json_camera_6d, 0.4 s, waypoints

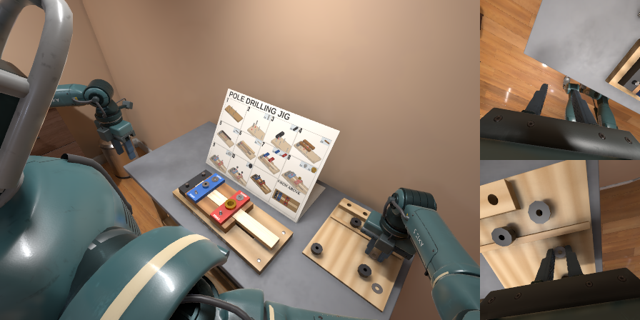R 360 248 611, 3 75 66, 73 44 -52, 21. L -379 -24 760, 2 75 66, 88 30 -37, 47. Base. Camera 618, -2 -75 -66
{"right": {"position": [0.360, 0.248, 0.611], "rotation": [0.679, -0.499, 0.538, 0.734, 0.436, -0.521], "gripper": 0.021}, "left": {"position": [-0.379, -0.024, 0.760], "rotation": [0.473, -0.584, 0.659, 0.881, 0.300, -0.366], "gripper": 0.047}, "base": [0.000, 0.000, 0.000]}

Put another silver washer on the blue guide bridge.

{"right": {"position": [0.329, 0.209, 0.591], "rotation": [0.679, -0.495, 0.542, 0.734, 0.440, -0.517], "gripper": 0.000}, "left": {"position": [-0.379, -0.025, 0.760], "rotation": [0.473, -0.585, 0.659, 0.881, 0.302, -0.364], "gripper": 0.047}, "base": [0.000, 0.000, 0.000]}
